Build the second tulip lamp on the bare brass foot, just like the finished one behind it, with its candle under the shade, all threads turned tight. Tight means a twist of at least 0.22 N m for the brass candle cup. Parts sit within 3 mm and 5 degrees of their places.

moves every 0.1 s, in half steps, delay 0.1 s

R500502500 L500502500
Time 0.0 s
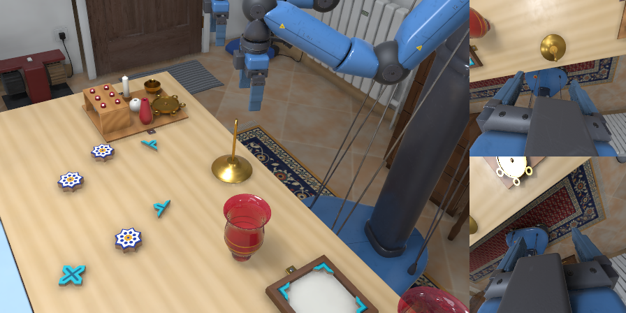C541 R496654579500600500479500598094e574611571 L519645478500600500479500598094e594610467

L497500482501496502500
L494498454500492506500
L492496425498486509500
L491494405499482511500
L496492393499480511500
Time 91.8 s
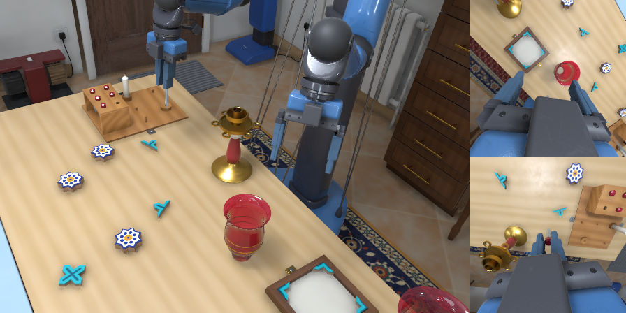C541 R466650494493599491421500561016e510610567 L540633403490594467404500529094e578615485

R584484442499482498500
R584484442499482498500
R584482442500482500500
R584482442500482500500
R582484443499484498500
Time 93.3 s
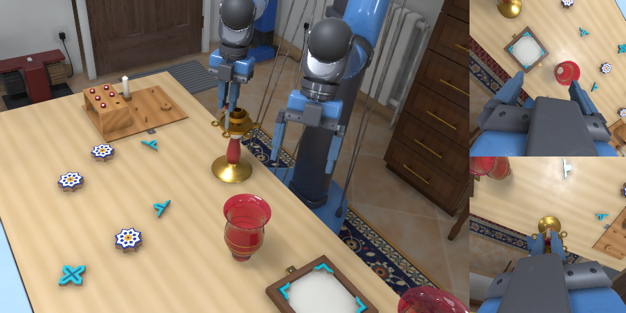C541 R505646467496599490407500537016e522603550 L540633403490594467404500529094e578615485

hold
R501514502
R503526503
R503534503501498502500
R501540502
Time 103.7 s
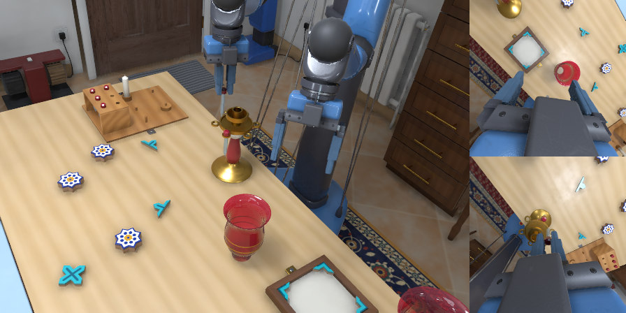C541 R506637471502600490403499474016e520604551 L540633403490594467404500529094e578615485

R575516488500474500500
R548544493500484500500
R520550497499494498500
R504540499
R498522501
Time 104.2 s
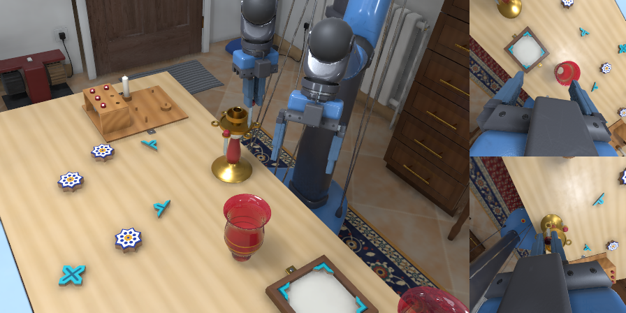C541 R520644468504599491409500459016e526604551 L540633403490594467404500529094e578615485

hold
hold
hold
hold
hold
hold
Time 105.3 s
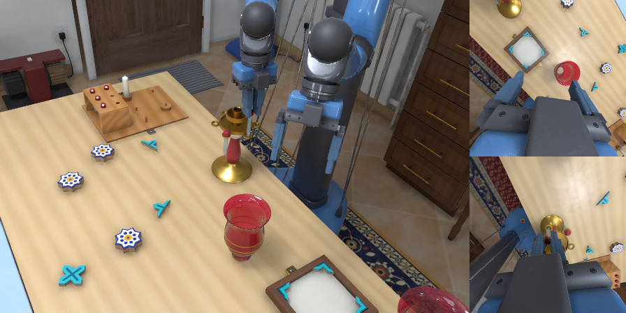C541 R521652468504600492409500459016e527605552 L540633403490594467404500529094e578615485

R498562501
R500556500500498500500
R500542500
R500530500500500500500
R500520500
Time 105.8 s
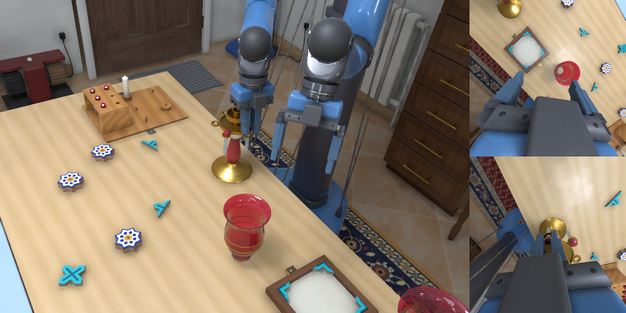C541 R520665469504600492409500458016e527606553 L540633403490594467404500529094e578615485

R500510500
hold
hold
R500502500500500500511
hold
hold
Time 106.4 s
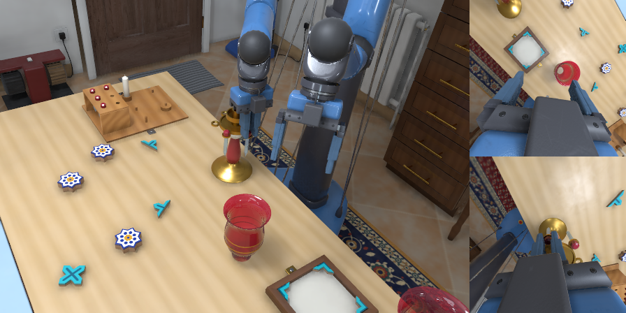C541 R520667469504600492409500458017e527606553 L540633403490594467404500529094e578615485

hold
R500488500
R500464500
R484450500500506500503
R455450502498514501500
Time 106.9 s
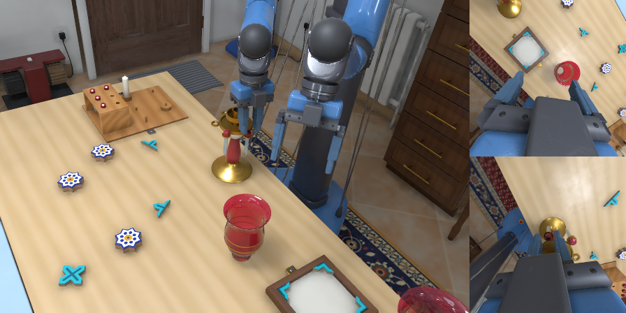C541 R520661468504600492409500459030e527606553 L540633403490594467404500529094e578615485

R426464503498522501500
R406482505498528501500
R398494505496532501500
R397498509496534501500
R399502517496534501500
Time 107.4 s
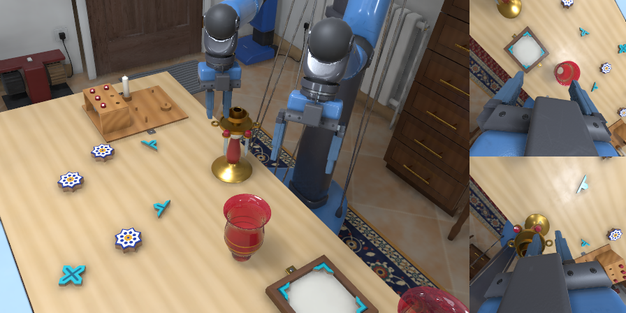C541 R497654470501599488401499483030e519605553 L540633403490594467404500529094e578615485

R401506525497534503500
R406512534497534503500
R408518543494534502500
R412522549494534502500
R416526556497534503500
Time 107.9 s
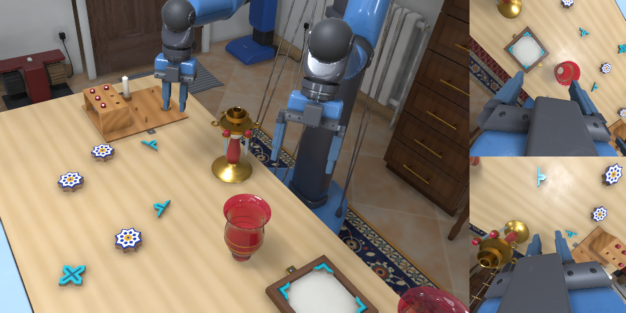C541 R470657479495599485401498516030e510605557 L540633403490594467404500529094e578615485

R418528557497534503500
R421528559496532501500
R419528559496532501500
R418528557497534503500
R418528557497534503500
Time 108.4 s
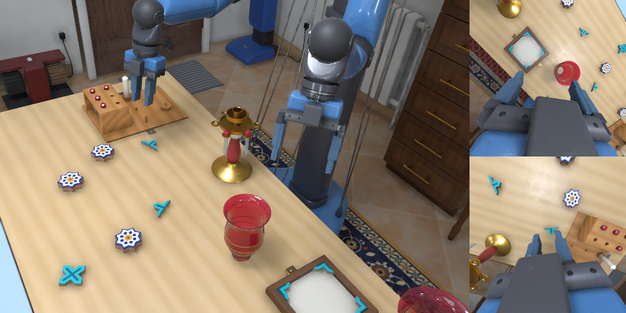C541 R447664495489598484412498547030e504608566 L540633403490594467404500529094e578615485

R419528559496534501500
R419526559496534501500
R421526559497532503500
R425524553497530503500
R436522546498526501500
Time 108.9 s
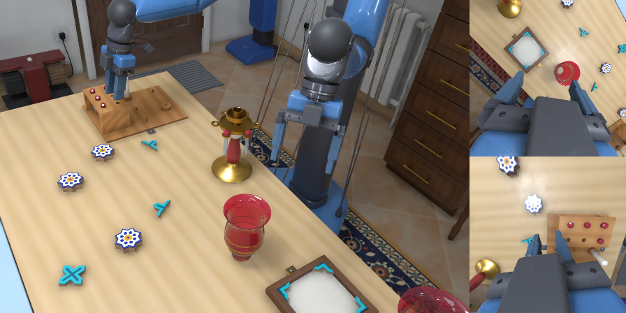C541 R424671512483597485431499573030e496607571 L540633403490594467404500529094e578615485

R450518536498520501500
R464514526499516502500
R477508516499510502500
hold
hold
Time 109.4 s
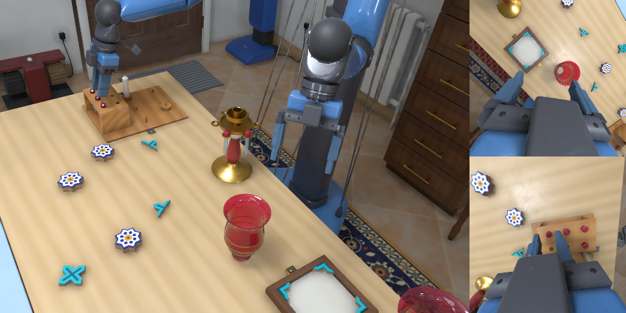C541 R413675519480597486443500582030e490604572 L540633403490594467404500529094e578615485

hold
hold
hold
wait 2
R500522500
R499540498
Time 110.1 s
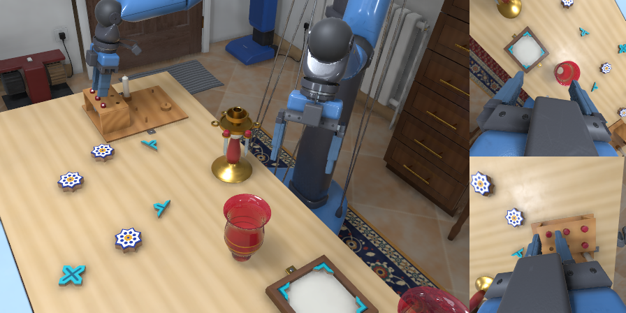C541 R413675519480597486443500582030e490604572 L540633403490594467404500529094e578615485

R499542498
R499536498
R500530500
R500524500
R500514500
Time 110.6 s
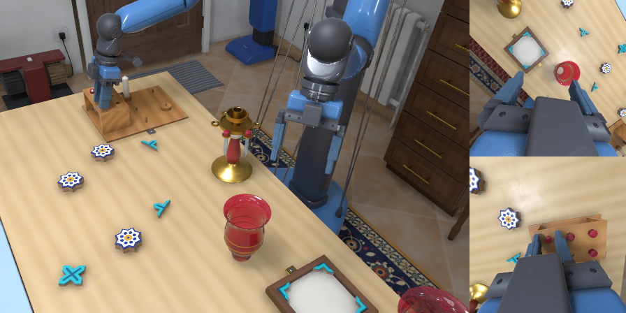C541 R413685519480597486443500582030e487602570 L540633403490594467404500529094e578615485

hold
hold
R500502500502500499497
hold
R498502501500500500500
hold
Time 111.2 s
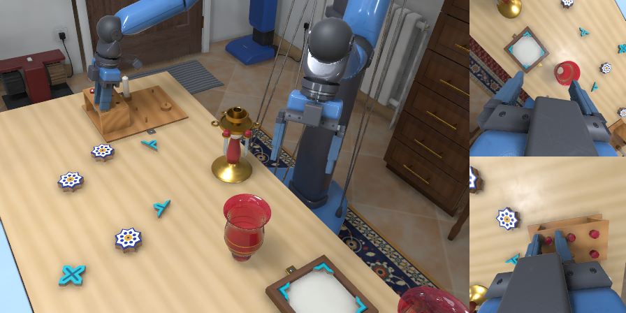C541 R413686519480597487443500582030e486601569 L540633403490594467404500529094e578615485

R500502500
R500502500500500500497
hold
R500502500500500500497
hold
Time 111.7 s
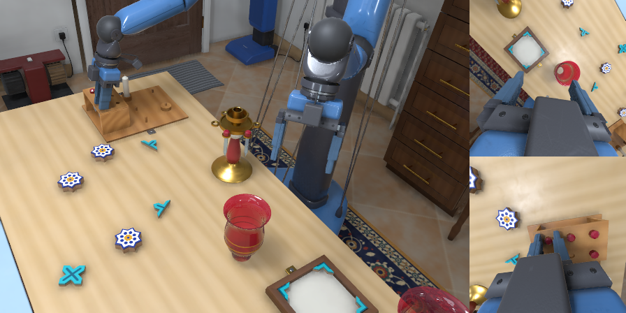C541 R413686519480597487443500582024e486601569 L540633403490594467404500529094e578615485

R500502500500500500497
hold
R500502500500500500497
hold
R500502500500500500497
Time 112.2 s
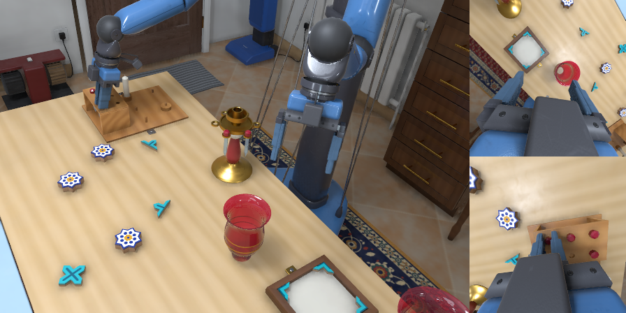C541 R413686519480597487443500582016e486601569 L540633403490594467404500529094e578615485

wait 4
R499476498
R499446498
R500432500
R502426501
R504420499
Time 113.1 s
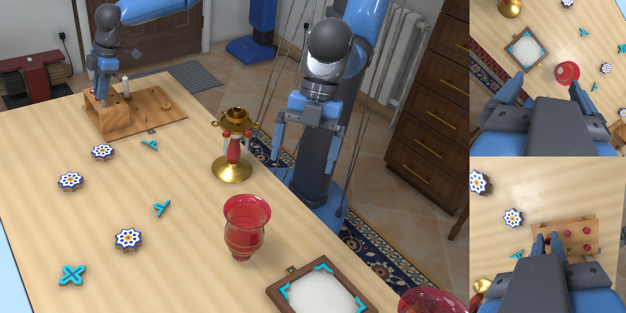C541 R413676519480597486443500582016e489603572 L540633403490594467404500529094e578615485

R515422494500502500500
R546442477500510500500
R579468464502516499500
R594478458502516499500
R598480455499516498500
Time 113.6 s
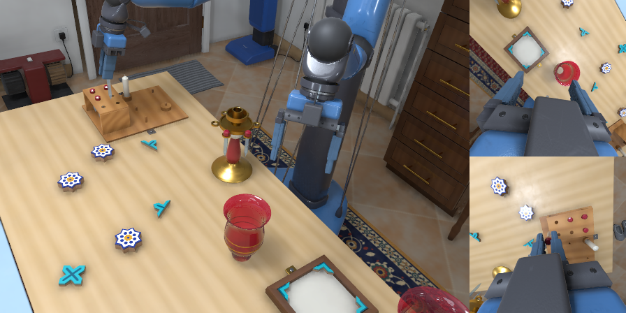C541 R423658514479597488449500586016e497608572 L540633403490594467404500529094e578615485

R596482456499518498500
R594482458500518500500
R594482458500518500500
R596482456499516498500
R596482456499516498500
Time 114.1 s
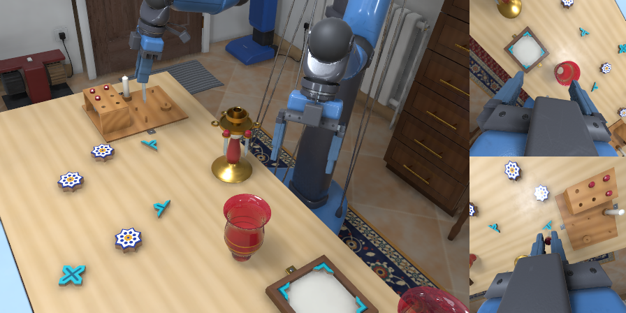C541 R450652502477597492464500593016e510611570 L540633403490594467404500529094e578615485

R594482456500518500500
R594480456500518500500
R596480456499516498500
R594482458499516498500
R592482459502516499500
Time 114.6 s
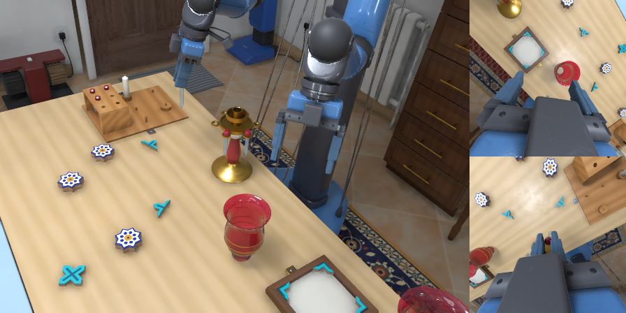C541 R477645490476597495480500598016e518611564 L540633403490594467404500529094e578615485

R583486461500514500500
R568494469499512498500
R541512483
R515524494499502498500
R502520499
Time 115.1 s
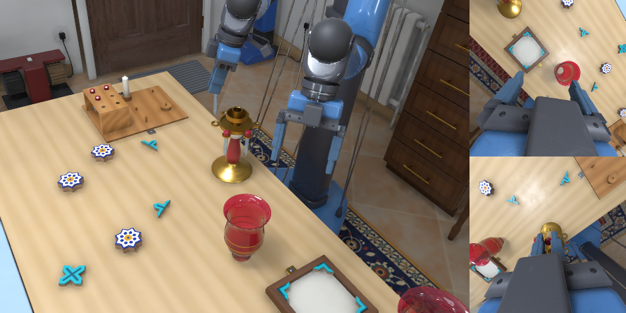C541 R497643481476597498492500600016e524608557 L540633403490594467404500529094e578615485

R498508501500500500500
hold
hold
hold
hold
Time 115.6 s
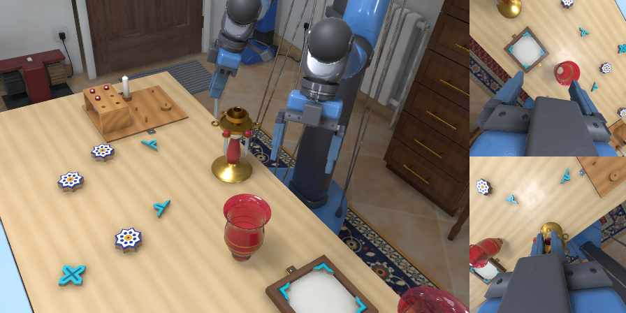C541 R497645480476597499492500600016e524608558 L540633403490594467404500529094e578615485

hold
hold
R501516502498500501500
R502528501499500502500
R502534501
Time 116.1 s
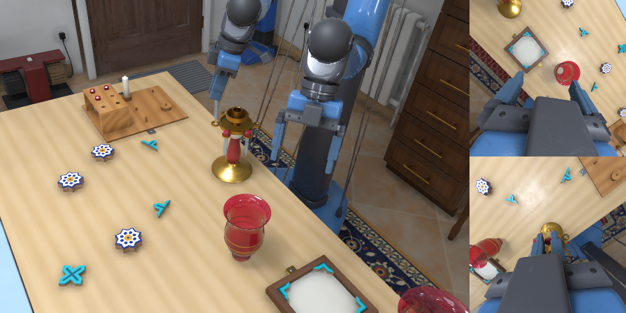C541 R497648481476597498492500600016e524609558 L540633403490594467404500529094e578615485

R500538500
R500552500
R500560500
R501554502
R501544502
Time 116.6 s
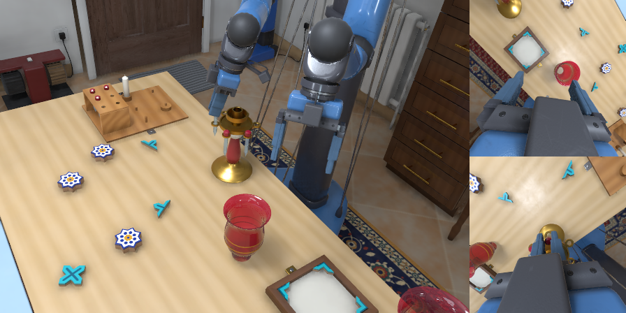C541 R497661481475597498492500600016e525610560 L540633403490594467404500529094e578615485

R500530500
R500520500
hold
hold
R500502500
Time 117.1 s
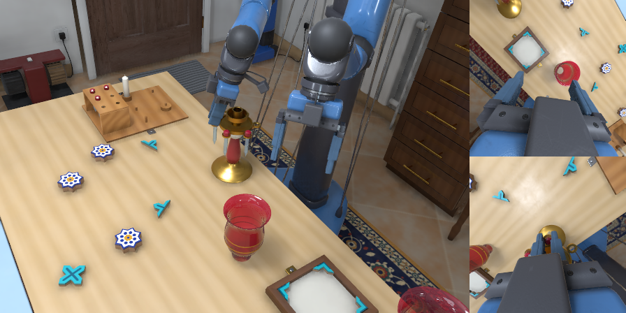C541 R497666481475597498492500600016e525610561 L540633403490594467404500529094e578615485

hold
R500502500500500500511
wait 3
R500498500
R500476500
R497456503500500500503
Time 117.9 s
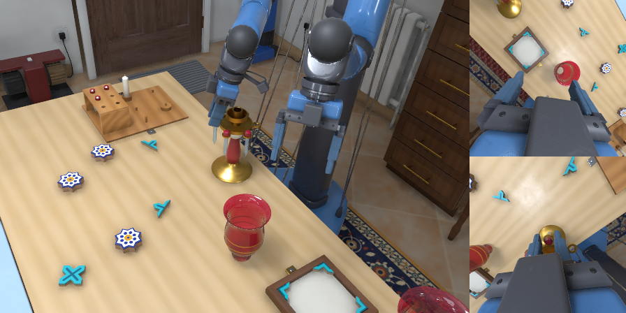C541 R497666481475597498492500600027e525610561 L540633403490594467404500529094e578615485

R476458519499498498500
R452472536501494498500
R432494549501492498500
R422514556501492498500
R419522559501490496500
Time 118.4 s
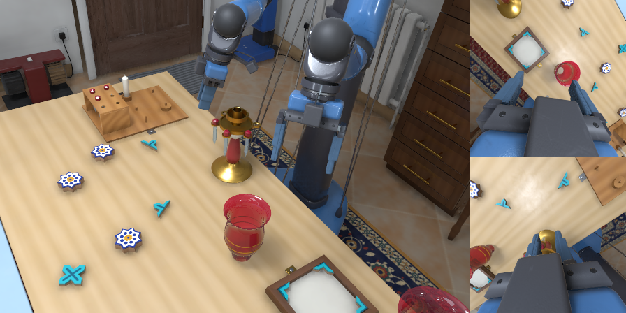C541 R488657488477597497488500599030e522612566 L540633403490594467404500529094e578615485

R421520559501490496500
R422520558501490498500
R420520557501490498500
R421522559501492498500
R421520559501492498500
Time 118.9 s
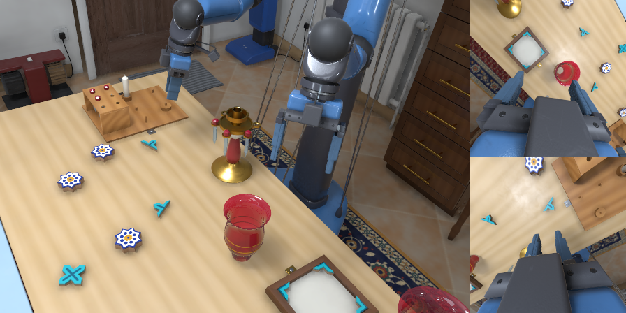C541 R465663504481598496479500598030e516614575 L540633403490594467404500529094e578615485

R420520557501490498500
R420520557501490498500
R421520559501492498500
R421518559501492498500
R420518557501490498500
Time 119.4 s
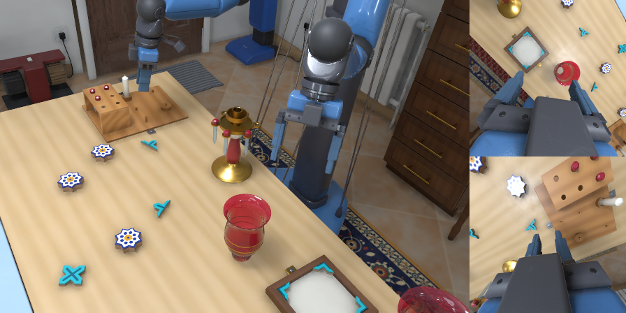C541 R442668521485599495470500595030e509614579 L540633403490594467404500529094e578615485

R420520557501490498500
R421520559501492498500
R424518556501492498500
R432516549501492498500
R443514542501494498500
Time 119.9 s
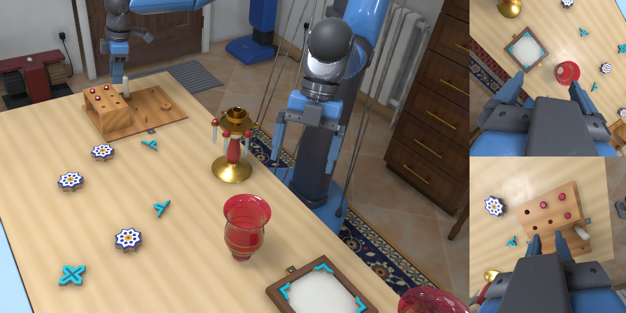C541 R420673537489599495462500592030e496609580 L540633403490594467404500529094e578615485

R458510530502496499500
R472506520500496500500
R486504510
hold
hold
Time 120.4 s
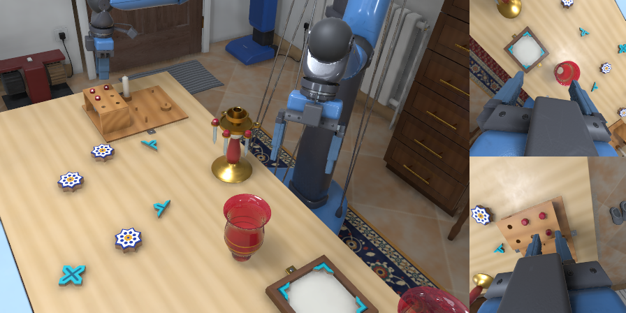C541 R410675544491599495458501591030e487605580 L540633403490594467404500529094e578615485

hold
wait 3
R500522500
R501540502
R500542500
R500536500
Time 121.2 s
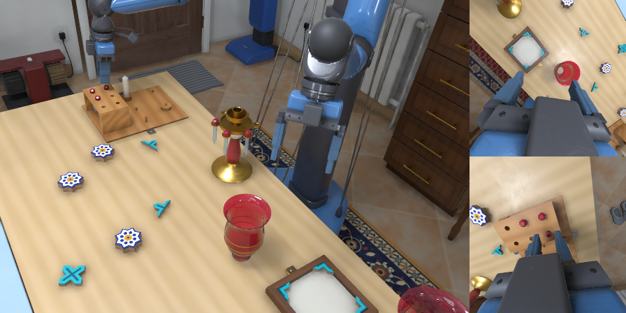C541 R410679544491599495458500591030e486605580 L540633403490594467404500529094e578615485

R500530500
R500524500
R500514500
hold
hold
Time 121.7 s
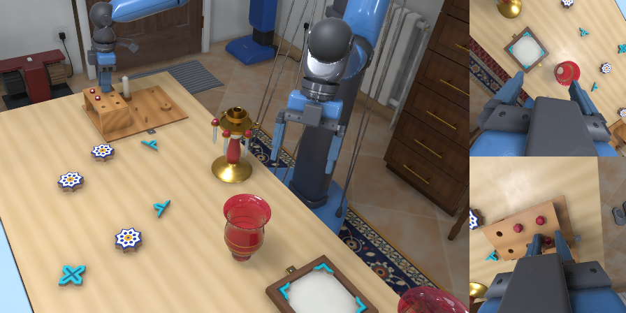C541 R410687544491599495458500591030e484603579 L540633403490594467404500529094e578615485

R500502500502500499497
hold
hold
hold
R500502500498500501497
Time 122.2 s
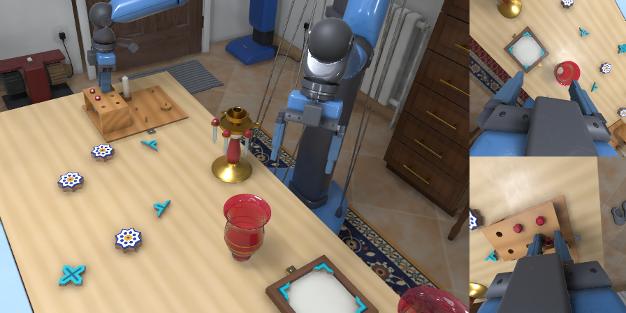C541 R410687544491599496458500591027e484603579 L540633403490594467404500529094e578615485

hold
R501502502500500500497
R500502500
R500502500500500500497
hold
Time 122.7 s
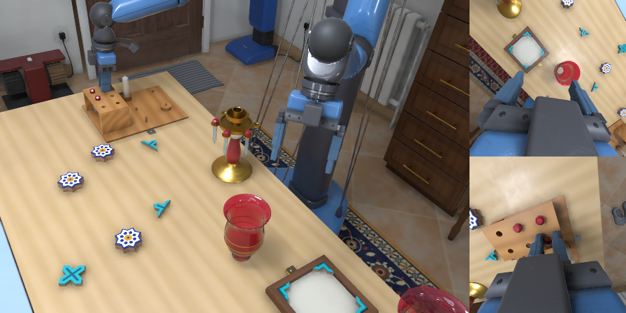C541 R410686544491599495458500591018e484603579 L540633403490594467404500529094e578615485

R500502500500500500497
hold
R500502500500500500497
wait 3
R500476500
R500446500
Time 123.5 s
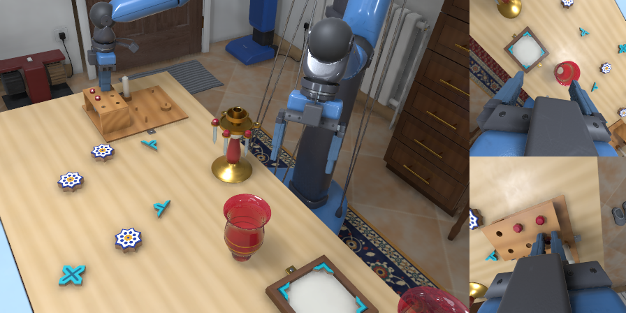C541 R410686544491599495458500591016e484603579 L540633403490594467404500529094e578615485

R500432500
R502426499
R504418499500498500500
R512420497500494500500
R534438487500482500500
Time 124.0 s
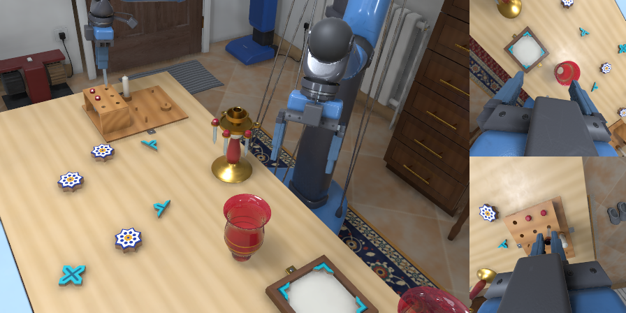C541 R411664544490599495457500590016e489606581 L540633403490594467404500529094e578615485

R554460477502468499500
R566470474502462499500
R567472474500462500500
R566474474499462502500
R565474472499462502500
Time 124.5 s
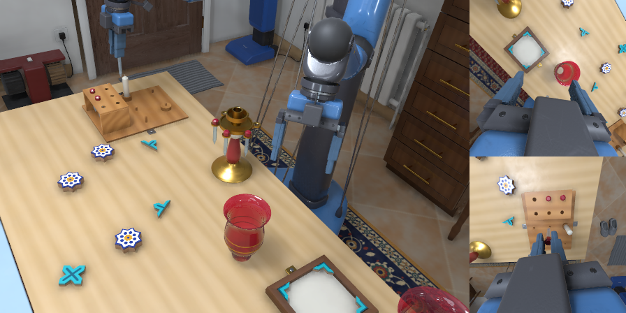C541 R426653538491599492431499573016e498611582 L540633403490594467404500529094e578615485

R565476472501464502500
R565476472499464504500
R565478472497464505500
R564480470497464505500
R566480468497462505500
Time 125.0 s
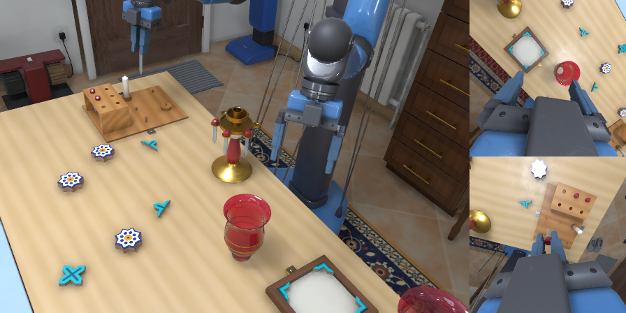C541 R444645530490599488410496544016e509615583 L540633403490594467404500529094e578615485

R564482470497464505500
R564482468495464505500
R564484468496464507500
R564486468496464507500
R563486466495464505500
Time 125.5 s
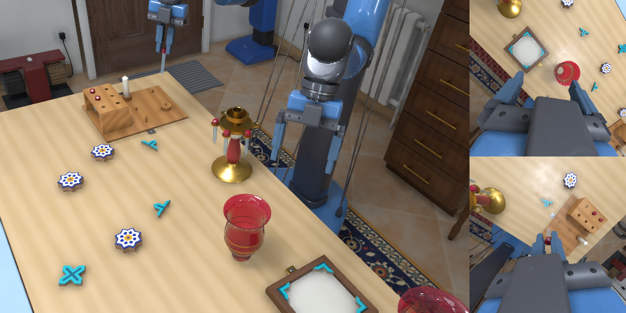C541 R462640521489597481401490510016e517617585 L540633403490594467404500529094e578615485

R563488464495464505500
R563490464496464507500
R563490464496464507500
R560492467497466505500
R536496480499480502500
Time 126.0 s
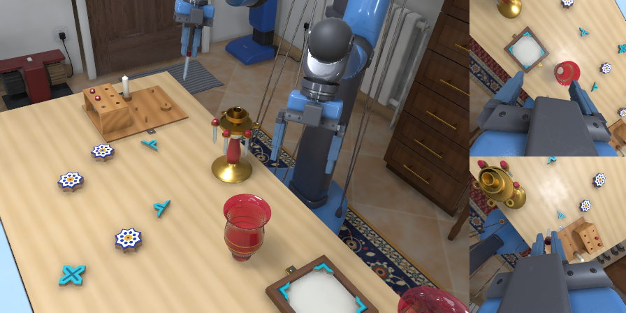C541 R480636511490596473404483476016e523618587 L540633403490594467404500529094e578615485

R511500493
hold
R498502501499500498500
hold
hold
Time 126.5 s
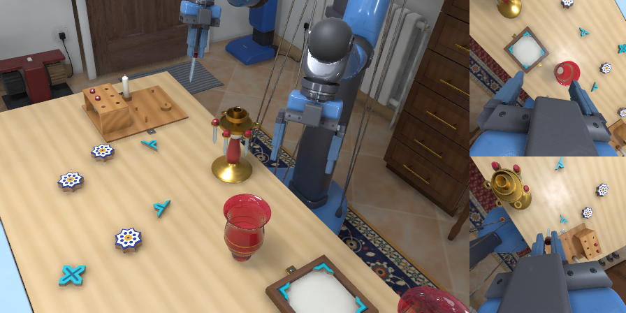C541 R483635509491596472406483471016e523618586 L540633403490594467404500529094e578615485

R529498486499484502500
R556494470497468505500
R565494464500464506500
R562496462500464506500
R560498463501462504500
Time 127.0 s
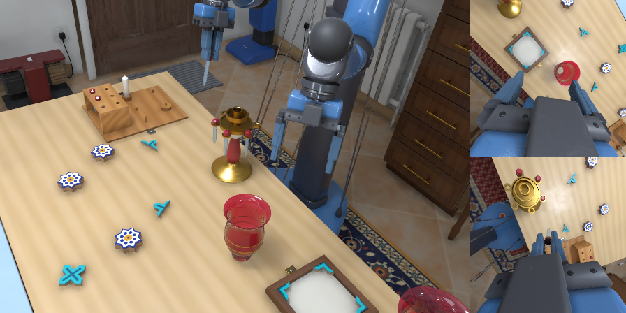C541 R494634503494595470416479451016e525618585 L540633403490594467404500529094e578615485

R559498464503462503500
R557500464503464503500
R557502464502464501500
R555502465504464501500
R553504465507464502500
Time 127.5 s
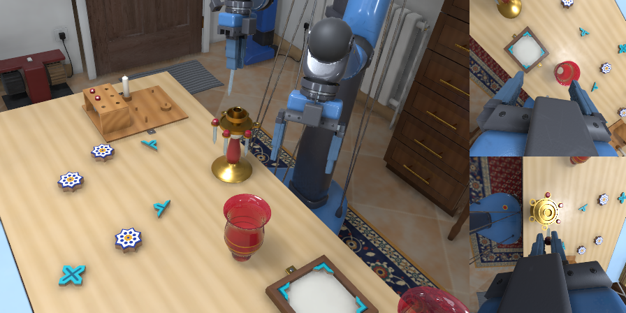C541 R510634493502596472439479424016e526617578 L540633403490594467404500529094e578615485

R553504465507462502500
R551504466507464502500
R549508468509464502500
R544516472511466501500
R531536483516478498500
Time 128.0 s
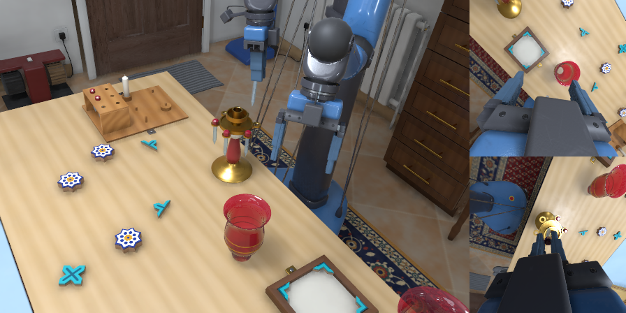C541 R525635483508598482470485406016e528613567 L540633403490594467404500529094e578615485

R515552496520490497500
R504550501518496499500
R501536502512498499500
R501518502506500498500
hold
